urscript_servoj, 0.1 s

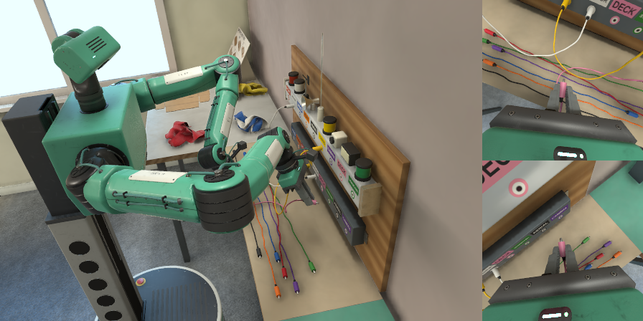R joints 108 41 -113 111 -110 79 -78, 623 -224 198, 41 -22 -88, -47 -88 0, 12. L joints 97 8 -114 120 56 -89 132, 481 -8 109, 56 14 -82, 24 -97 0, 13. Torso joints 630. Base. Camera 374 -1021 913, 7 83 -56, 98 -15 -10
servoj([1.8832, 0.7123, -1.9787, 1.9438, -1.9211, 1.3729, -1.3689]) # right
rq_move(226) # right
servoj([1.6885, 0.1367, -1.9876, 2.0899, 0.9813, -1.5610, 2.2953]) # left
rq_move(226) # left
set_torso([0.630])
set_base([0.000, 0.000, 0.0000])

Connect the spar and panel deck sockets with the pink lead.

servoj([1.9082, 0.7478, -1.9655, 1.9350, -1.9051, 1.3265, -1.5261]) # right
rq_move(255) # right
servoj([1.6845, 0.1050, -1.9888, 1.9892, 0.9323, -1.4404, 2.1274]) # left
rq_move(255) # left
set_torso([0.633])
